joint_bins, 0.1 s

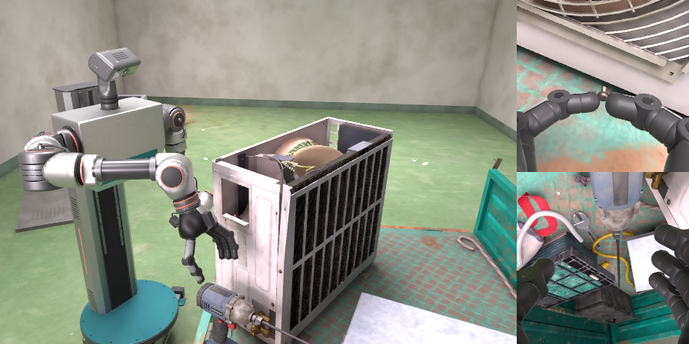R joints 104 32 -101 72 91 -70 -50, 802 -277 1005, 40 8 -91, -3 100 7, 82, tips 0 -51 145, 23 49 147, 0 49 147, -23 49 147. L joints -1 9 -27 120 142 57 -35, 579 133 751, 95 14 -28, 20 -96 20, 4, tips 0 11 129, 23 -88 141, 0 -10 131, -23 -91 139. Torso joints 599. Base. Camera 1362 -867 1583, -55 74 -39, 80 60 1

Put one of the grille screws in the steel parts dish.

128 128 128 128 128 128 128 167 128 128 128 128 128 128 128 128 128 128 128 128 128 129 134 135 138 146 118 0 128 128 128 128 128 128 128 128 128 128 128 128 128 128 128 128
